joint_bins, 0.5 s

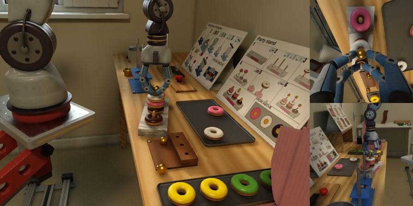R joints 36 14 138 0 28 19, 571 -210 118, 0 0 -100, 56 -83 0, 20, tips 19 -17 147, 18 18 147, -18 9 145, -18 -11 145. Torso joints 398. Base. Camera -20 -662 402, 72 56 -41, 62 -79 2

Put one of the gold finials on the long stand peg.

128 129 128 128 126 128 46 128 124 129 128 134 130 128 130 128 128 125 129 128 128 128 128
